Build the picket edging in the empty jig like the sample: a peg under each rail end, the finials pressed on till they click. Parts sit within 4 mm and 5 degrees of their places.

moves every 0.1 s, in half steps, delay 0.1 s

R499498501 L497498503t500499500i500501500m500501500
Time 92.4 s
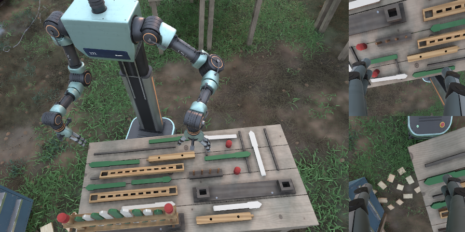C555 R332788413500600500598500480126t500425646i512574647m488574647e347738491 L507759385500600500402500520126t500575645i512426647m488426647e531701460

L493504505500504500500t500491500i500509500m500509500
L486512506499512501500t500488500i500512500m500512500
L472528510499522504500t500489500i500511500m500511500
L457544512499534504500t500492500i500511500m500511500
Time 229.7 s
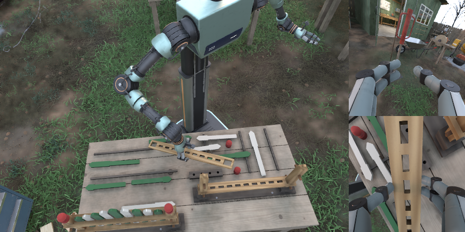C555 R504784388529596499460511409046t500468645i512532646m488531646e431707441 L715765570576519438442476422024t500521646i512480647m488480646e630687595

R604438465496516486500t500526492i500479495
R598438457495514487500
R598436448494512489500
R593436442492508490500
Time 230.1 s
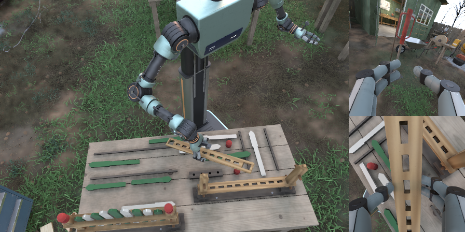C555 R525771379537593493452513413046t500468645i512532646m488531646e448721439 L715765570576519438442476422024t500521646i512480647m488480646e630687595

R592434437491506492500
R589436438491502495500
R587438436491500498500
R588438439493494502500
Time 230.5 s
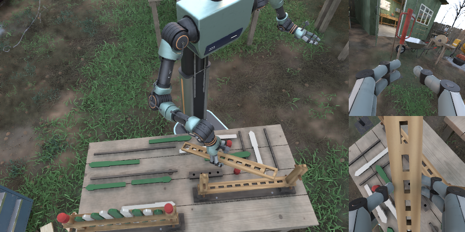C555 R544758365540591487451509414046t500468645i512532646m488531646e473730431 L716765570576519438442476422024t500521646i512480647m488480646e630687595

R590436439493488507500
R591440445495480514500
R588442450495472520500
R576448464500462527500
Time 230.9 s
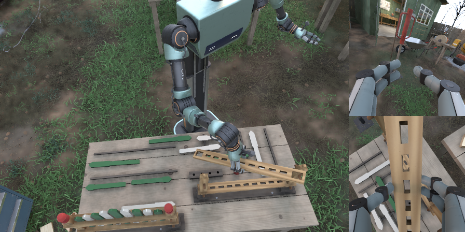C555 R561747355535593488460504409046t500468645i512532646m488531646e496727423 L716765570576519438442476422024t500521646i512480647m488480646e630687595

R564454474503454532500
R540468482506454535500
R522480488507456534500
R505496494507464528500
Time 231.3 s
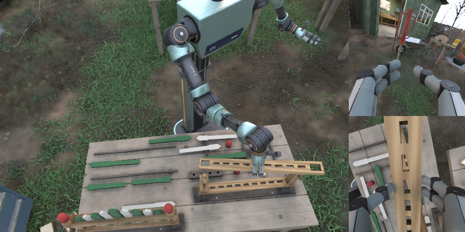C555 R573740349511599501494502400046t500468645i512532646m488531646e525708411 L716765570576519438442476422024t500521646i512480647m488480646e629686595

R496508496507474519500
R491514495505484513500
R493514493502492507500
hold
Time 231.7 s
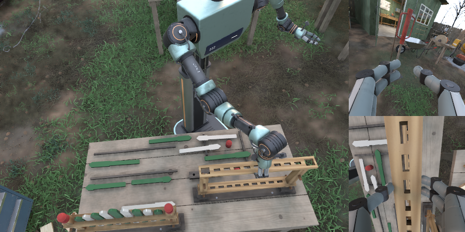C555 R573742348500600506507506400046t500468645i512532646m488531646e529702409 L716765570576519438442476422024t500521646i512480647m488480646e629686596

hold
hold
R497498503500500500500
R496500502
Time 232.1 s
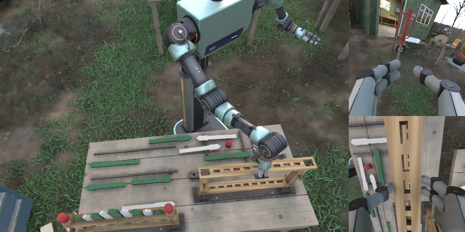C555 R573743348499600506507506400046t500468645i512532646m488531646e529702409 L716765570576519438442476422024t500521646i512480647m488480646e629687595

R494506503
R493514502499500499500
R493522502
R493524502
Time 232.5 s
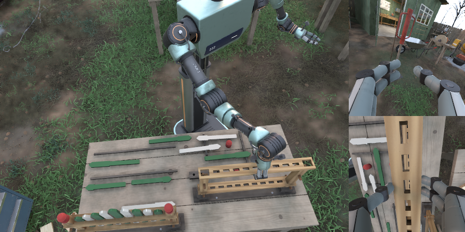C555 R572745348500600505508505400046t500468645i512532646m488531646e529703409 L716765570576519438442476422024t500521646i512480647m488480646e629687595

R496522502
R497518500
R497518500
R496518502
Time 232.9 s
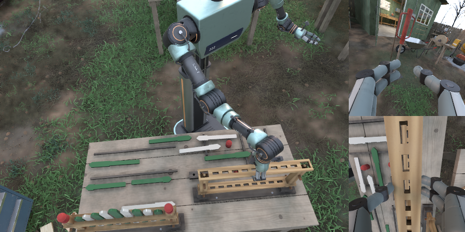C555 R572751348500600505508505400046t500468645i512532646m488531646e528705410 L716765570576519438442476422024t500521646i512480647m488480646e629687595

R496518502
R497518500
R497518500
R497522503
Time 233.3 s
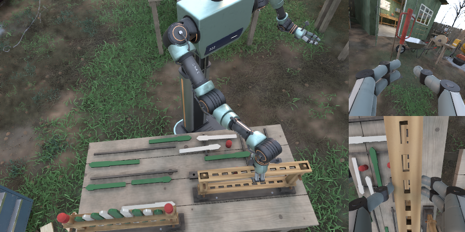C555 R572755348500600505508505400046t500468645i512532646m488531646e528706411 L716765570576519438442476422024t500521646i512480647m488480646e629687595

R497534503
R497544503
R497544500
R497536500
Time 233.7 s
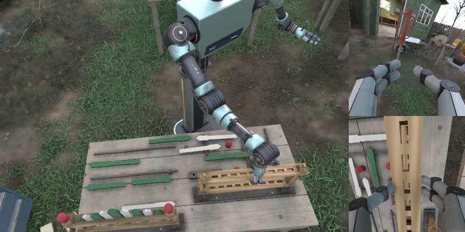C555 R572764348499600505508505400046t500468645i512532646m488531646e527707411 L716765570576519438442476422024t500521646i512480647m488480646e629687595

R497522500
R497512500
hold
hold
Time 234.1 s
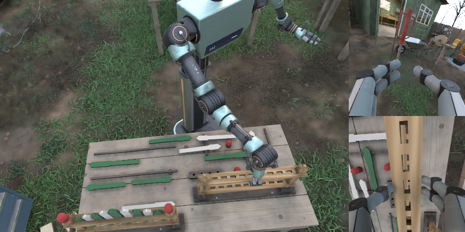C555 R572767348500600505508505400046t500468645i512532646m488531646e527706411 L716765570576519438442476422024t500521646i512480647m488480646e629687595

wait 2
R496502502t500513497i500489498m500489498
Rt500501500i500499500m500499500
Rt500499500i500501500m500501500
Rt500498500i500503500m500503500
Rt500497500i500504500m500504500
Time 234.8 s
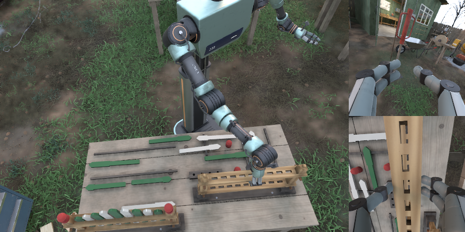C555 R572767348500600505508505400050t500466645i512533646m488533646e527707411 L716765570576519438442476422024t500521646i512480647m488480646e629687595

Rt500493500i500507500m500507500
hold
Ri500504500m500504500
Ri500501500
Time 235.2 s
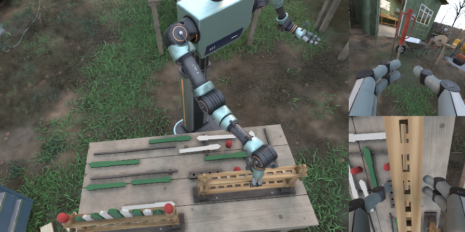C555 R572768348500600505508505400062t500460645i512539647m488539647e527707411 L716765570576519438442476422024t500521646i512480647m488480646e629687595

Rt500499501
R497494500
R497488500
R497478500
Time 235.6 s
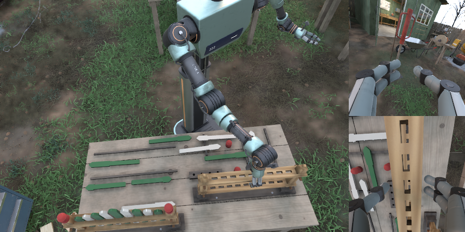C555 R572767348500600505508505400064t500459646i512540646m488540646e527707411 L716765570576519438442476422024t500521646i512480647m488480646e629687595

R499470501
R496456502
R490442502500502497500
R475442504498502493500
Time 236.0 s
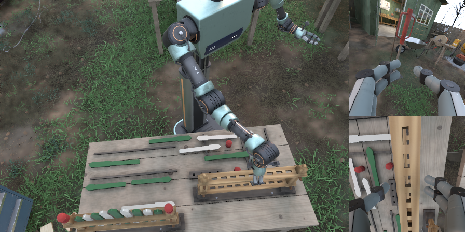C555 R571758348500600505507505400064t500459646i512540646m488540646e527707411 L716765570576519438442476422024t500521646i512480647m488480646e629687595

R454452509498504487500
R430468515496504483500
R412486523494500483500
R400504533491496486500
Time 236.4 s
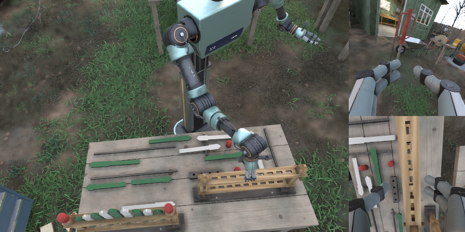C555 R559751351511599501506500400064t500459646i512540646m488540646e513718415 L716765570576519438442476422024t500521646i512480647m488480646e629686595

R392514545491490489500
R388524555490486493500
R391530561491482498500
R394540563496480502500
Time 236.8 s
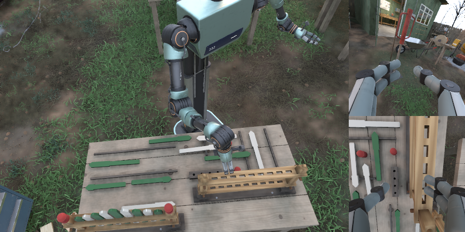C555 R537756362516599495515492401064t500459646i512540646m488540646e484728424 L716765570576519438442476422024t500521646i512480647m488480646e629687595

R397550563499480504500
R398562556503482506500
R397570545506486505500
R401574526507492507500
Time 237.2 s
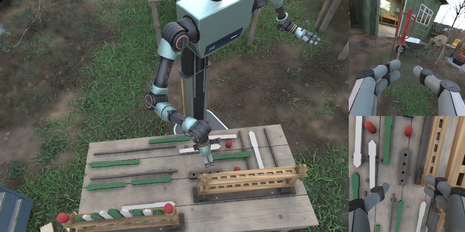C555 R516768374513599497528494404064t500459646i512540646m488540646e456724433 L715765570576519438442476422024t500521646i512480647m488480646e629687595

R396580511507500507500
R396582495506506505500
R399578484505510507500
R398578475502514507500
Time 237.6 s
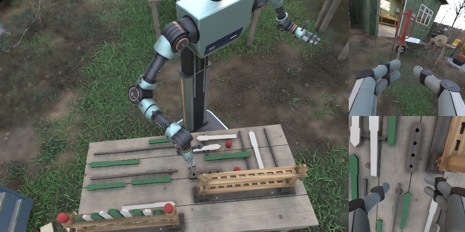C555 R495785374509600502525499403064t500459646i512540646m488540646e442716436 L715765570576519438442476422024t500521646i512480647m488480646e629687595

R398576472500516508500
R399574471499518507500
R408574473497516506500
R424570480497514506500
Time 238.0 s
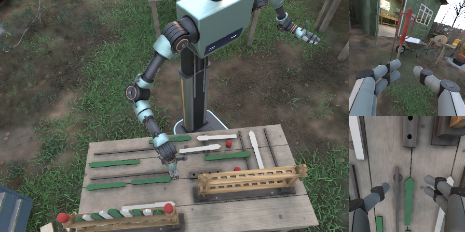C555 R474801368504600501513500401064t500459646i512540646m488540646e441715435 L715765570576519438442476422024t500521646i512480647m488480646e629687595

R444564487497512506500
R463552493
R481540497497504503500
R494524500499502501500
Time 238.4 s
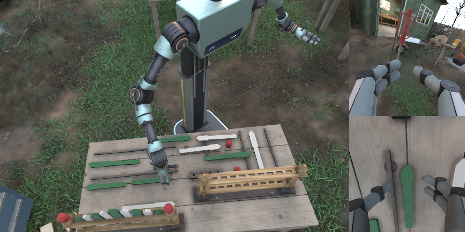C555 R466812366502600500507500400064t500459646i512540646m488540646e446719435 L715765570576519438442476422024t500521646i512480647m488480646e629687595

hold
hold
R499500501
hold
R500504500t500508500i500492500m500492500
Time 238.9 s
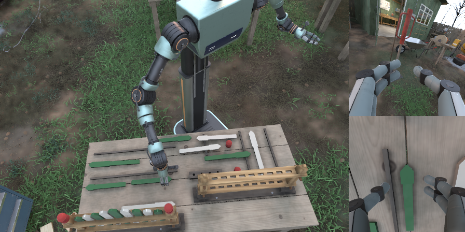C555 R466814366501600500507499400064t500459646i512540646m488540646e447719435 L715765570576519438442476422024t500521646i512480647m488480646e629687595

R500514500t500512500i500488500m500488500
R500528500t500505500i500497500m500497500
R501544499t500509498i500493499m500493499
R501546499t500504500i500497500m500497500
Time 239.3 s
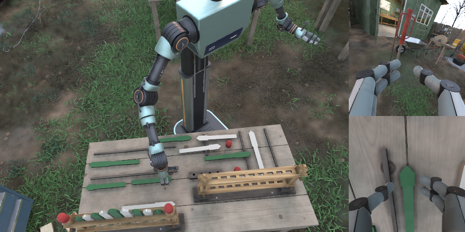C555 R466820366502600500507500400047t500468646i512532646m488532646e452722434 L715765570576519438442476422024t500521646i512480647m488480646e629687595

R500536500t500508498i500494499m500494499
R500526500t500517495i500487497m500487497
R499516501t500503500i500498500m500498500
R499508501t500494502i500502501m500502501
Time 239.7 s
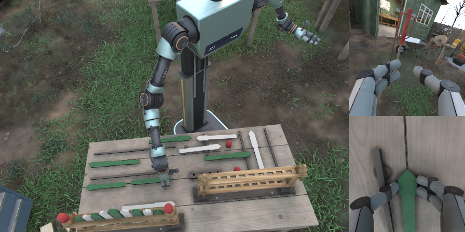C555 R466825366502600500507499400030t500478644i512525645m488525645e457724433 L715765570576519438442476422024t500521646i512480647m488480646e629687595

R499506501t500492503i500503502m500503502
Rt500493502i500503501m500503501
R499506501501500499500t500492502m500503501
Ri500502501m500503501
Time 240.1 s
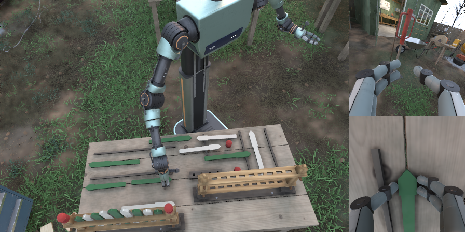C555 R466825366502600499507499400035t500474645i512527646m488526646e457724432 L716765570576519438442476422024t500521646i512480647m488480646e629687595

Rt500492502
Rt500503501i500495500m500496501
hold
R497508506t500505500i500494500m500495500
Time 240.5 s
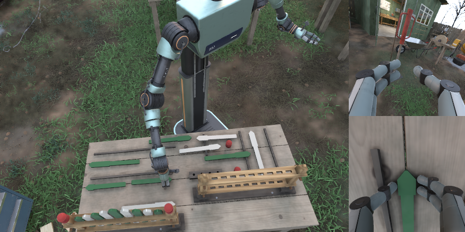C555 R466825366502600499508499400035t500474646i512525647m488526647e457724432 L716765570576519438442476422024t500521646i512480647m488480646e629687595

Rt500506500i500494500m500494500
Rt500502499i500499499m500498499
Rt500511497i500492498m500493498
Rt500519493i500486495m500487496
Rt500525490i500481493m500482494
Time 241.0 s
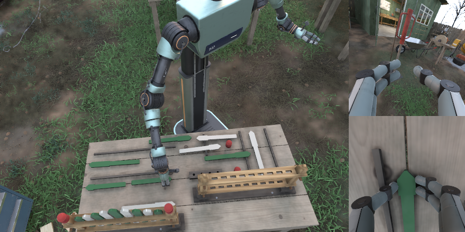C555 R466825366502600500507500400029t500476645i512522647m488523646e457724432 L716765570576519438442476422024t500521646i512480647m488480646e629687595

R497504500
R499498501
R499486501
R497472500i500481493
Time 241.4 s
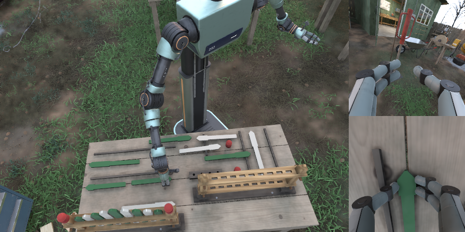C555 R466824366502600500507500400028t500477645i512522646m488522646e456724433 L715765570576519438442476422024t500521646i512480647m488480646e630687595

R503456497
R510440495499500501500
R525424485494502503500
R541410475492506506500
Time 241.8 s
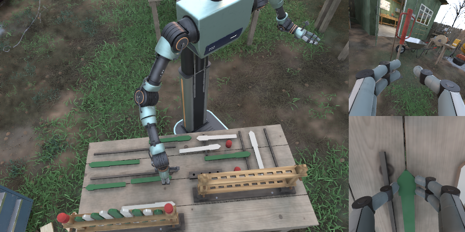C555 R469812365501600498507498400028t500477645i512522646m488522646e449720435 L715764570576519438442476422024t500521646i512480647m488480646e630687595

R552396469489508506500
R555390469485510508500
R552388469479516508500
R549388469475520507500
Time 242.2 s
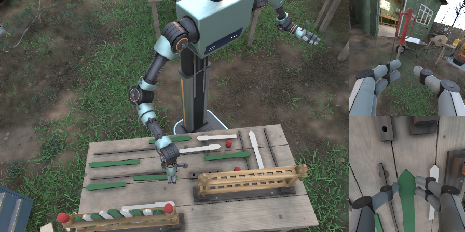C555 R480790358494599487499487401028t500477645i512522646m488522646e444716433 L715765570576519438442476422024t500521646i512480647m488480646e629687595

R548386471472522504500
R548386471466524502500
R550388475463528496500
R551388479460530491500
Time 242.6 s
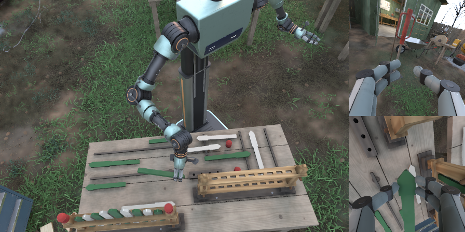C555 R490766351489593465482464408028t500477645i512522646m488522646e443713430 L715765570576519438442476422024t500521646i512480647m488480646e629687595

R554392482459530482500
R556402486461526478500
R553416489463522475500
R548434492470518476500
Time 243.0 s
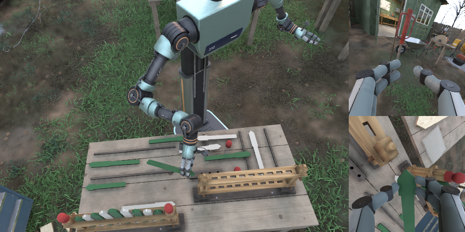C555 R502745347492581442459445427028t500477645i512522646m488522646e445715429 L715765570576519438442476422024t500521646i512480647m488480646e629687595

R537454495479512478500
R525468499487508485500
R514480499491504492500
hold
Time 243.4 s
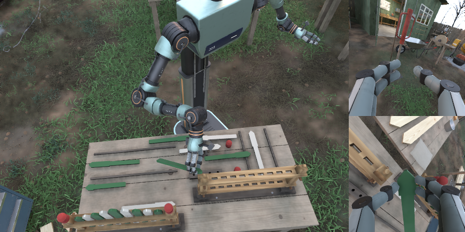C555 R508737347497575434448442437028t500477645i512522646m488522646e449718430 L716765570576519438442476422024t500521646i512480647m488480646e629687595

hold
hold
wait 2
R496500502
hold
